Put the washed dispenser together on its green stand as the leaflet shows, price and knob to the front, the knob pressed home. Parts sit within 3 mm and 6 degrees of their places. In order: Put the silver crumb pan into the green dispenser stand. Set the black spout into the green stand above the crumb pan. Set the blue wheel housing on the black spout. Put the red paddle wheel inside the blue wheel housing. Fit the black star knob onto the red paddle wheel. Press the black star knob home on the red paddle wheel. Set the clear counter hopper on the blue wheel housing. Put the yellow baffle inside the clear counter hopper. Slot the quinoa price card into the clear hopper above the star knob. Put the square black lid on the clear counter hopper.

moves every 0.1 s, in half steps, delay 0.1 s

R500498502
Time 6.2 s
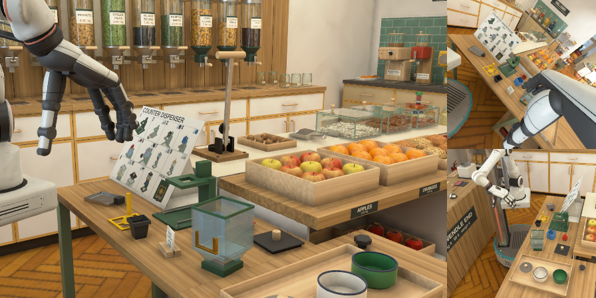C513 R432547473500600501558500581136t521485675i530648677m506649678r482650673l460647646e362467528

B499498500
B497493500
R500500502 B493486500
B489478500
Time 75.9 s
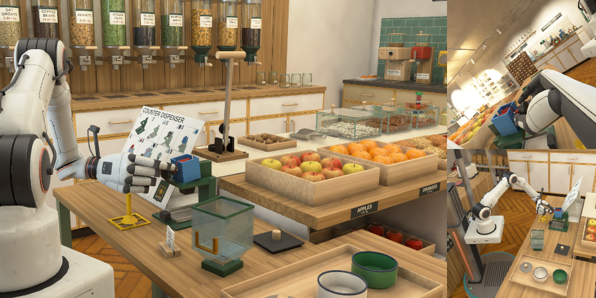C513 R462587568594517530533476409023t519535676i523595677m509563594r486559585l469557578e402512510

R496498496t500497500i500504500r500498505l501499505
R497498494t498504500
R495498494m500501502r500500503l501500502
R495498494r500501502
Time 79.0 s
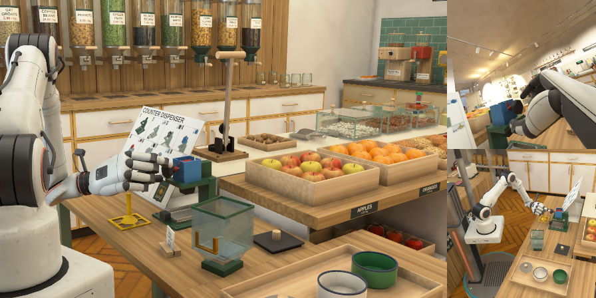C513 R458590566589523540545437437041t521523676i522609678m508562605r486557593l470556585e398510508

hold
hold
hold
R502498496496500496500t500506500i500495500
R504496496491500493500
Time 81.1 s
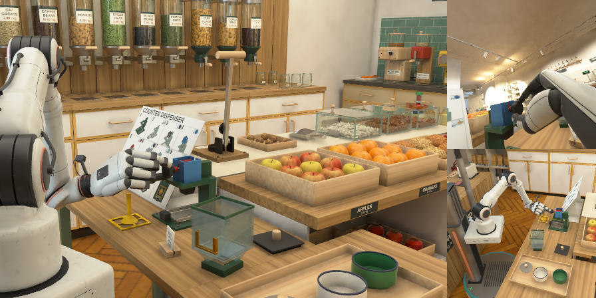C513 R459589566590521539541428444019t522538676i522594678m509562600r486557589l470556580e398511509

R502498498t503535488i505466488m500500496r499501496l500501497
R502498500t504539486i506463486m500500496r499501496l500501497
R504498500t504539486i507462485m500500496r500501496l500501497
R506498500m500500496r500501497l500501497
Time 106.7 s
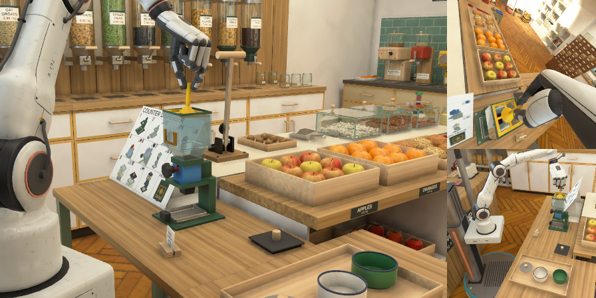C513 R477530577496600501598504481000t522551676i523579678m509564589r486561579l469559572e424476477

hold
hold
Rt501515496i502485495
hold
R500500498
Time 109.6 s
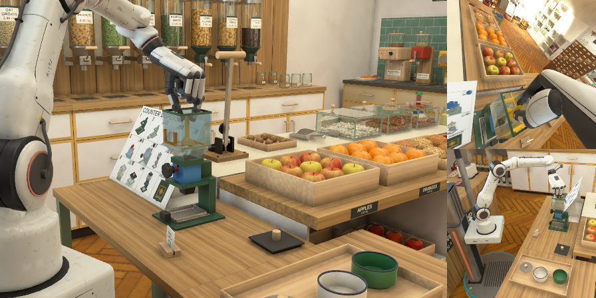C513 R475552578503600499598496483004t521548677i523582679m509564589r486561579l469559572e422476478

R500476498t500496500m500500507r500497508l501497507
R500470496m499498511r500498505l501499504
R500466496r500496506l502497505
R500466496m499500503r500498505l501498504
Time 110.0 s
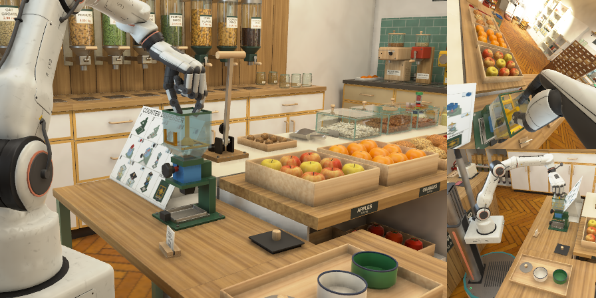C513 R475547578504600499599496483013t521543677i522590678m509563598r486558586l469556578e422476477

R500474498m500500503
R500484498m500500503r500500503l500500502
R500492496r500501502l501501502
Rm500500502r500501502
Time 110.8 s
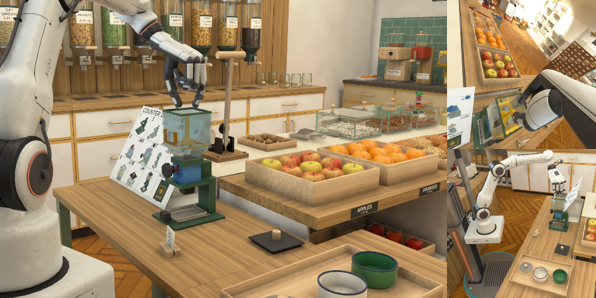C513 R475542578503600499598496483012t521543677i522591678m509562605r486557594l470556585e422476477

R492480477502502498500t500486500i500513500
R486474457504506498500t500484500i500517500
R479478436504512500500t501483500i500517500
R477492416506520500500t500487500i499512500m501500500
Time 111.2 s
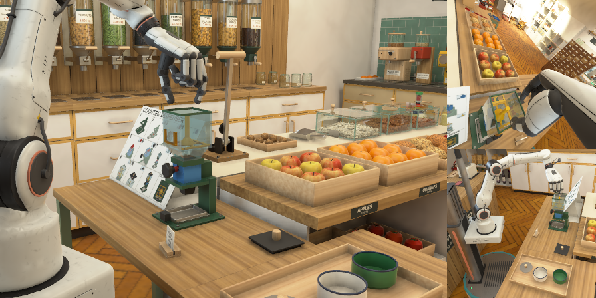C513 R473538571504600501598496480037t521526677i522607678m508562605r486557594l469556585e420473472

R476516404508528499500t500493500
R480542402510534497500
R484562406510538497500
R487578413510538497500
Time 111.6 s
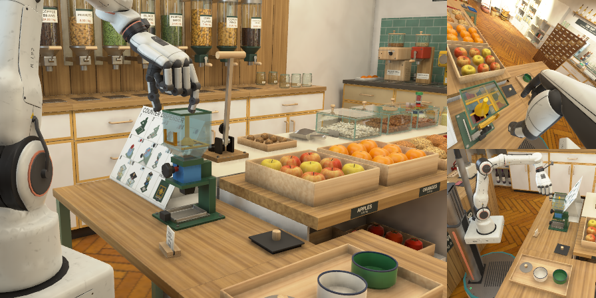C513 R468544552507599508591497459051t521516677i521616678m509562605r486557594l469556585e417466456

R489588419510538497500
R492594425508538499500
R494594431506536499500
R495598435504536496500
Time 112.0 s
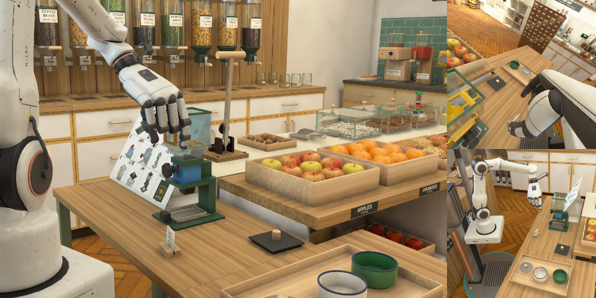C513 R466563535513598514576499435051t521516677i521616678m509562605r486557594l469556585e416465448

R497602442504534496500
R498604450504534496500
R500604456504532496500
R501598466502530496500
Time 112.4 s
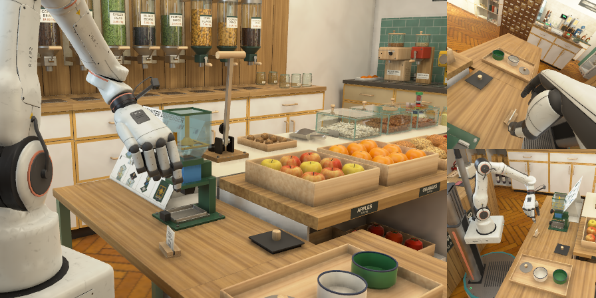C513 R466586523520597514556500417051t521516677i521616678m509562605r486557594l469556585e417466453

R502582476502524498500
R501556486502516498500
R501536490500510500500
R500516494500504500500
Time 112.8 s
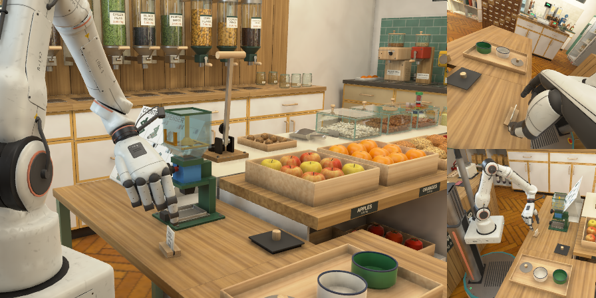C513 R466601519525596512543500410051t521516677i521616678m509562605r486557594l469556585e419470465

hold
R500498498
hold
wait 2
R500504498t500508500i500495500
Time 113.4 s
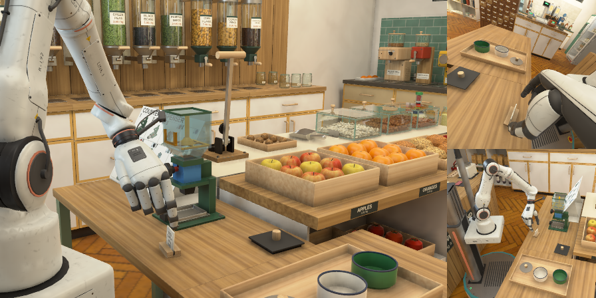C513 R466603518525596512541500409051t521516677i521616678m509562605r486557594l469556585e420470467

R500512498
R500524498500500502500t500507500i500495500
R500530498t500504500i500495500
R500530498t500504500i500495500
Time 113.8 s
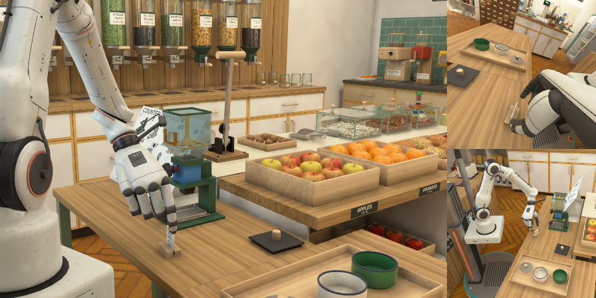C513 R466607518525596511541500409040t521524677i521611678m509562605r486557594l469556585e420471469

R500528498t500504500i500495500
R500522498t500504500i500495500
R500512498t500505500i500495500
R500504498t500505500i500495500
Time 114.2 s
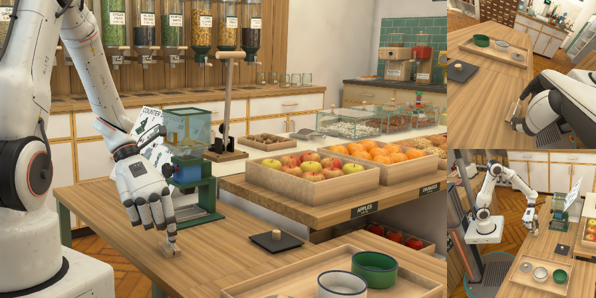C513 R466613518525596511541500409032t521529677i521604678m509562605r486557594l469556585e421474473

Rt500505500i500495500
Rt500505500i500495500
Rt500505500i500495500
Rt501505500i500495500
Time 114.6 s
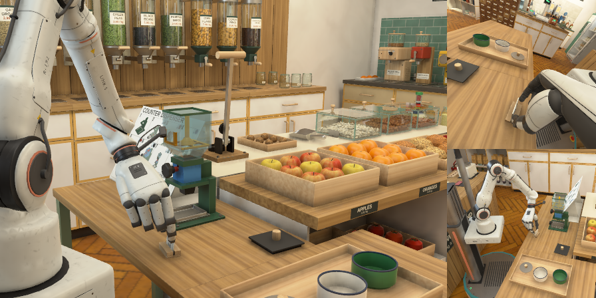C513 R466613518525596511541500409024t521535677i522599678m509562605r486557594l469556585e421474474

Rt500505500i500494500
Rt500505500i500494500
Rt500505500i500494500
Rt500505500i500494500
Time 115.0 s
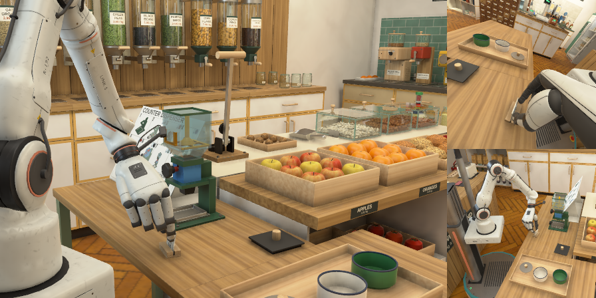C513 R466613518525596511541500409013t521542677i522591678m509562605r486557594l469556585e421474474

Rt500505500i500494500
Rt500505500i501494500
Rt500505500i501494500
Rt500505500i501494500
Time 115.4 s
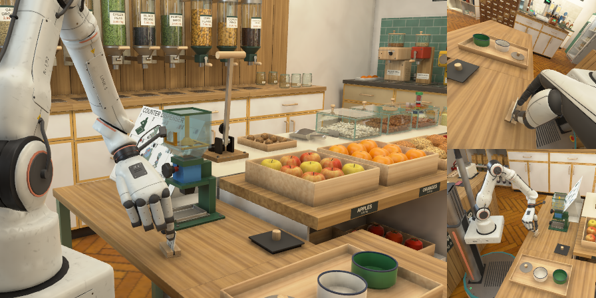C513 R466613518525596511541500409003t522548677i523584679m509562605r486557594l469556585e421474474

Rt500505500i501494500
Rt499498500i499503500
R500498498t499491499i498511499
Rt500485499i498516499
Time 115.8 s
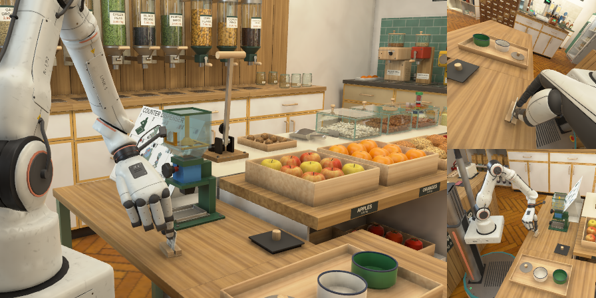C513 R466613518525596511541500409000t521550677i523581678m509562605r486557594l469556585e421474474

Rt500483500i499518500
R500496498t500483500i499518500
R500492498t500483500i500518500
R500488498t500484500i500516500
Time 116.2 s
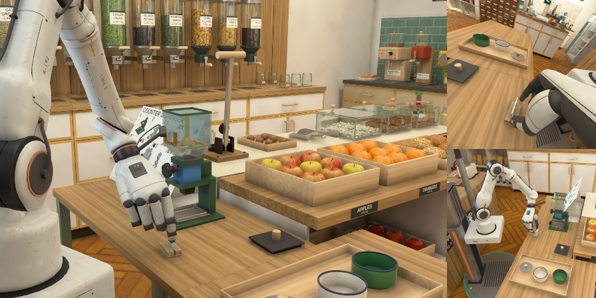C513 R466613518525596511541500409028t521532677i521601678m509562606r486557594l469556585e421474473

R502480494500500502500
R507472489498500504500
R509466483498498506500i500501500
R512468479497498508500
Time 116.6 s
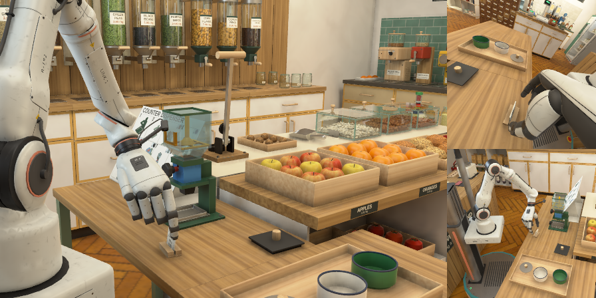C513 R467608517522597510542500409051t521517677i521617678m509562605r486557594l469556585e421472470

R512474479497498508500
R511482483496498506500
hold
R502498496
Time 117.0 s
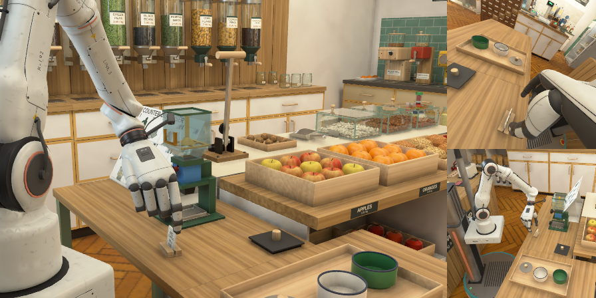C513 R469603513517598509543500410052t521516677i521617678m509562605r486557594l469556585e422469464

R500500498
hold
hold
R498498504502498498500
R495496510504498496500
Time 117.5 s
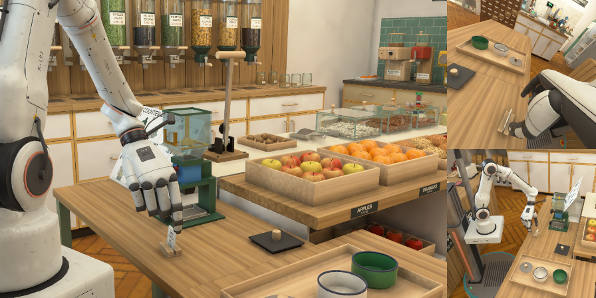C513 R469603513518598508543500410052t521516677i521617678m509562605r486557594l469556585e422469464

R491496513504496494500
R491500517503496492500
R493502515503496492500
R495504514502496494500
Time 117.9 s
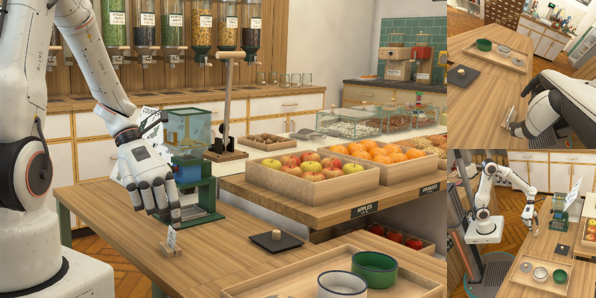C513 R468603516521597511546500411052t521516677i521617678m509562605r486557594l469556585e420469464

hold
hold
hold
R500504500t500506500i500495500
R500512500502502500500
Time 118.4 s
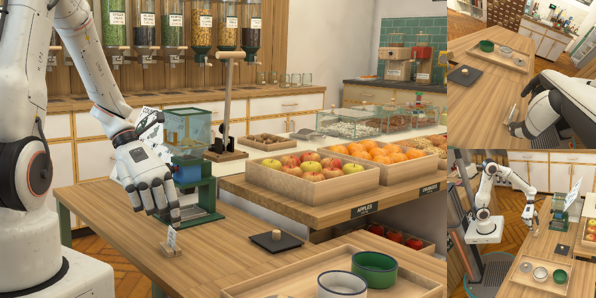C513 R467604518524596512547500412052t521516677i521617678m509562605r486557594l469556585e420470466

R500522500502504500500t500505500i500495500
R500530498500506500500t500504500i500495500
R500532500t500504500i500495500
R500530500500502500500t500504500i500495500
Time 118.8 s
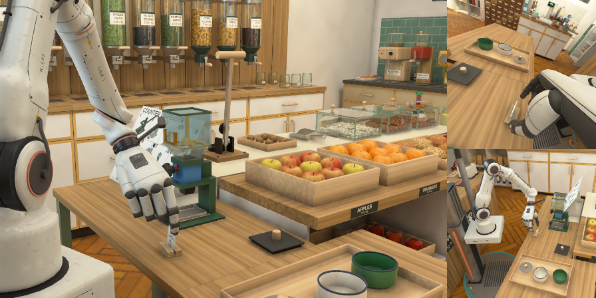C513 R467608519524596512545500410042t521523677i521610678m509562605r486557594l469556585e420472470

R500520498t500504500i500495500
R498510498t500504500i500495500
R500504498t500505500i500495500
Rt500505500i500495500
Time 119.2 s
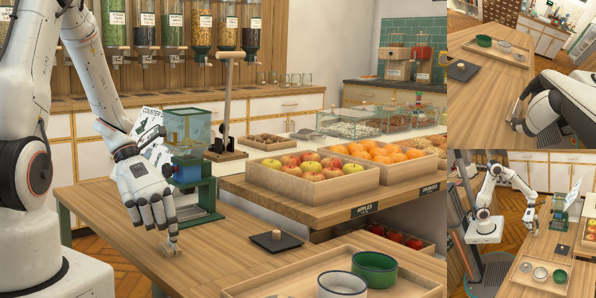C513 R467613519525596512544500410034t521528677i521604678m509562605r486557594l469556585e421474473

Rt500504500i500495500
Rt500504500i499495500
Rt500504500i499495500
Rt500504500i500494500
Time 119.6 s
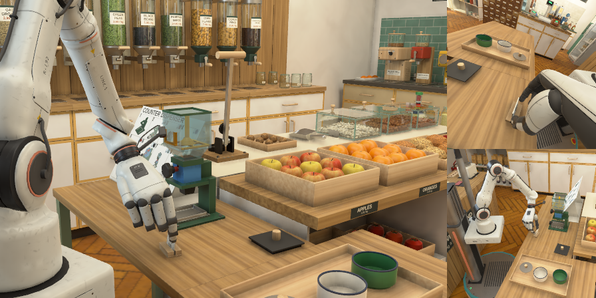C513 R467613519524596512544500410026t521533677i521598678m509562605r486557594l469556585e421474474

Rt500504500i500494500
Rt500504500i500494500
Rt500505500i500494500
Rt500505500i501494500
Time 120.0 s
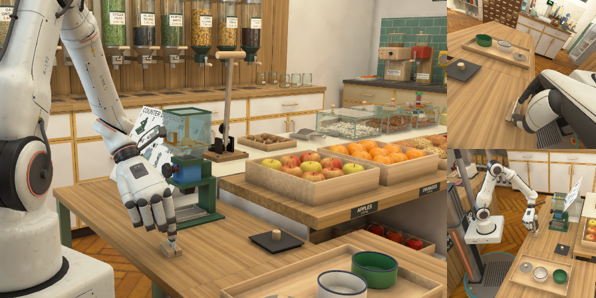C513 R467613519524596512544500410017t521538677i521591678m509562605r486557594l469556585e421474474

Rt500505500i501493500
Rt500505500i501494500
Rt500505500i501494500
Rt500505500i501494500
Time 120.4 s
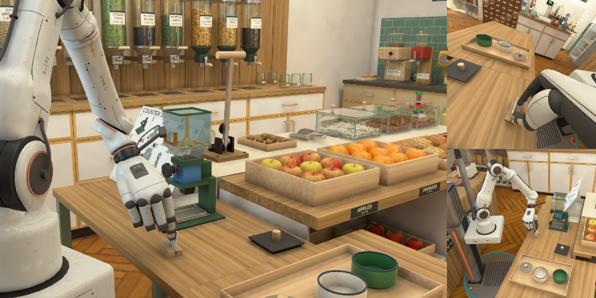C513 R467613519524596512544500410007t521544677i523583679m509562605r486557594l469556585e421474474

Rt500505500i501494500
Rt500505500i500494500
Rt500505500
Rt500502500i499504500
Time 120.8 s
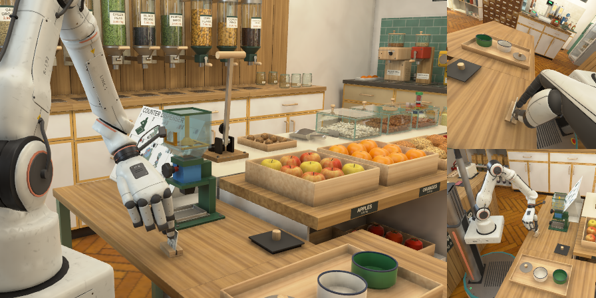C513 R467613519524596512544500410000t521550677i524577679m509562605r486557594l469556585e421474474

Rt500494500i499512500
Rt500488500i498521501
Rt500484500i499518500
Rt500483500i499517499
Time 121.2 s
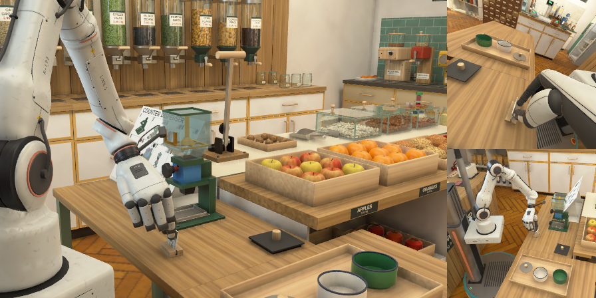C513 R467613519524596512544500410006t522547677i522586679m509562605r486557594l469556585e421474474

Rt500483500i500516499
Rt500483500i500517500
Ri500511500
hold
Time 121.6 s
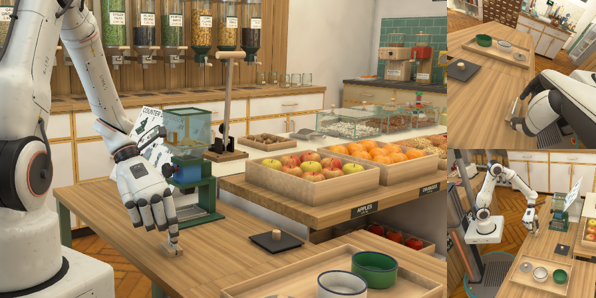C513 R467613519524596512544500410039t521525677i522609678m509562605r486557594l469556585e421474474

hold
hold
R500498496
hold
hold
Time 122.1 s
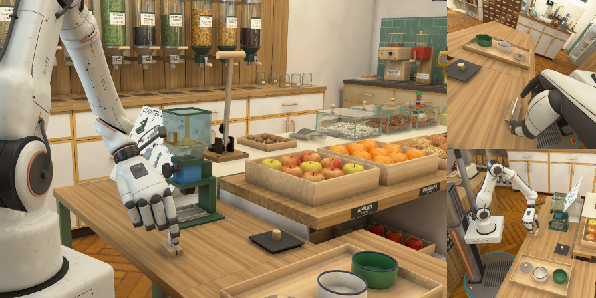C513 R467613519524596512544500410048t522519677i522614678m509562605r486557594l469556585e421474473

R498498498
R498498496
R498496496
R500496496
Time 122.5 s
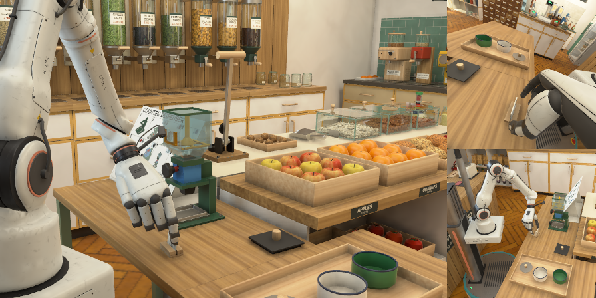C513 R467613518524596512544500410048t522519677i522614678m509562605r486557594l469556585e421474473

R500496496
R500498496
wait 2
R500498498
hold
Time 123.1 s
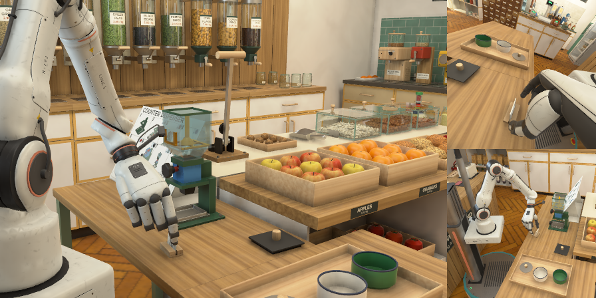C513 R466613518524596512544500410048t522519677i522614678m509562605r486557594l469556585e421473472

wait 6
R504500500500498502500t500508500i500495500
R508500501500498504500
R512500503498496506500i500495500
R514500505495494508500t500504500i500495500
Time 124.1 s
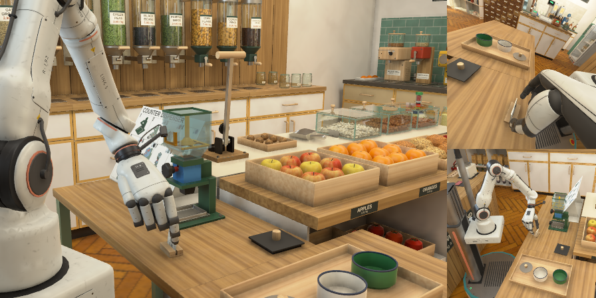C513 R467613518523597512545500410040t522525677i522610678m509562605r486557594l469556585e421473472

R512500503495494508500t500504500i500495500
R508500501498496506500t500504500i500495500
R504500500t500505500i500495500
Rt500505500i500495500
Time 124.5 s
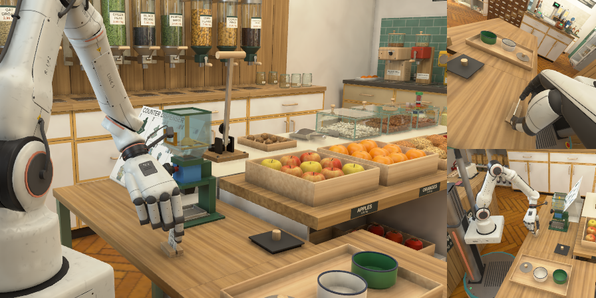C513 R469613519517598510548500412032t522530677i522604678m509562605r486557594l469556585e423474473

Rt500505500i500495500
Rt500505500i500494500
Rt500505500i500494500
Rt500505500i500494500
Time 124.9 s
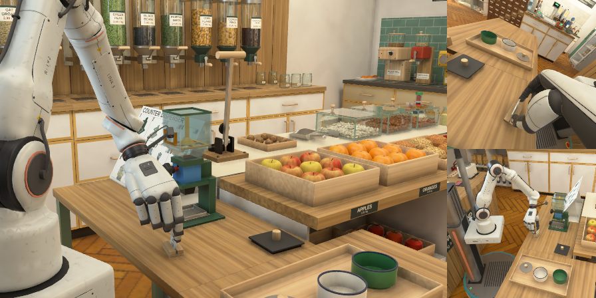C513 R469613519517598510548500412022t522536677i522597678m509562605r486557594l469556585e423474473

Rt500505500i500494500
Rt500505500i500494500
Rt500505500i500494500
Rt500505500i500493500
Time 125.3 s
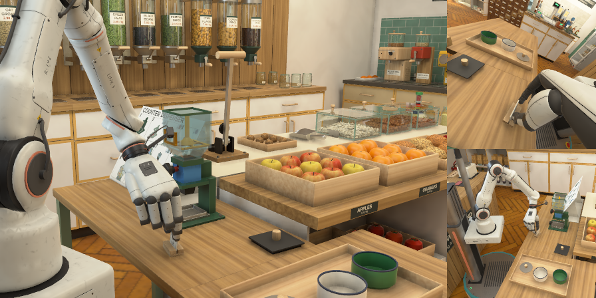C513 R469613519517598510548500412012t522543677i522590679m509562605r486557594l469556585e423474473

Rt499505500i500493500
Rt500505500i501493500
Rt500506500i501493500
Rt500506500i501493500
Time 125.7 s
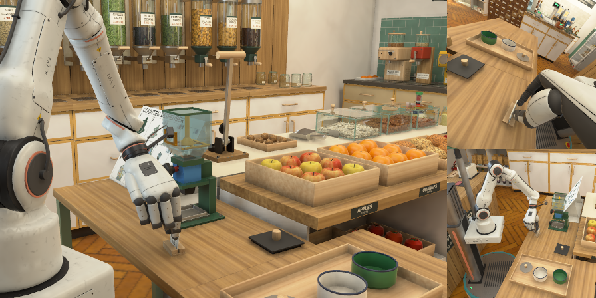C513 R469613519517598510548500412001t522549677i523582679m509562605r486557594l469556585e423474473

Rt500506499i501493499
R500498498t500499499i500503499
R498496496t500492500i499511500
R494492496t500486500i498517500
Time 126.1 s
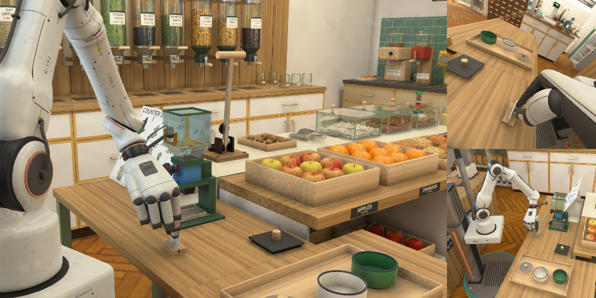C513 R469613519517598510548500412000t522553676i523578678m509562605r486557594l469556585e423474473

R491486493t500484500i498518500
R489480489t500483500i499518500
R485470487t500482500i500518500
R483464485t500482500i500517500
